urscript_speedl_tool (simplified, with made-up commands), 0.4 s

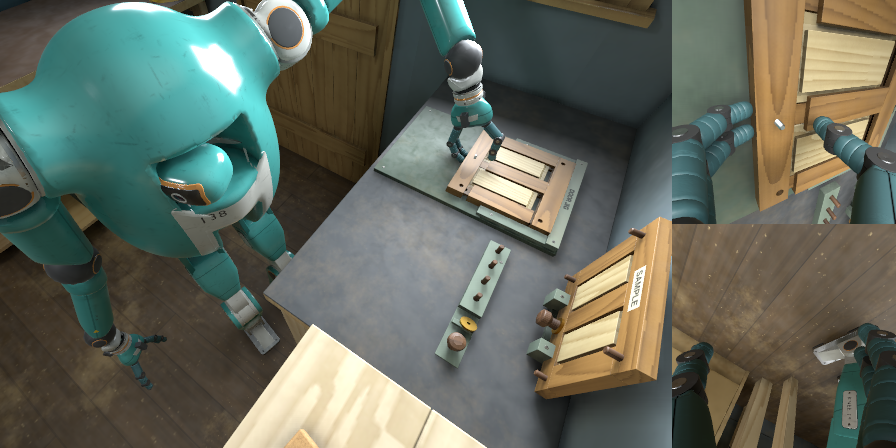R -607 1104 200, 20 97 -13, -13 16 98, 126, tips 0 -75 146, 12 74 147, -12 74 147. L 347 567 585, 38 89 -26, 73 -46 -51, 54, tips 0 36 146, 12 -36 147, -12 -35 147. Base. Camera 1461, -1 83 55, 100 1 0

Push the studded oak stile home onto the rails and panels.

right: speedl(in_tool([0.000, 0.000, 0.000, 0.00, 0.00, 0.00]), a=5)
right: rq_move(0)
right: set_thumb([0.000, 0.000, 0.000])
right: set_index([0.000, 0.000, 0.000])
right: set_middle([0.000, 0.000, 0.000])
left: speedl(in_tool([0.000, 0.023, 0.012, 0.00, 0.00, 0.00]), a=5)
left: rq_move(147)
left: set_thumb([0.000, 0.000, 0.000])
left: set_index([0.000, 0.002, -0.002])
left: set_middle([0.000, 0.001, -0.002])
set_base([0.000, 0.000, 0.000])
